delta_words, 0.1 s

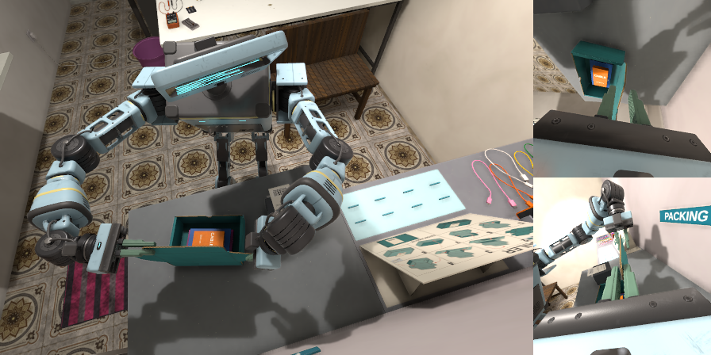R -311 605 146, 99 11 1, 1 2 -100, 8. L -66 651 147, -45 89 1, -1 0 -100, 24. Base. Camera 862, -4 87 49, 100 4 0

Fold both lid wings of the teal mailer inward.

R right 0 open 1 L left 11 down 22 tipaway 0 B500500500
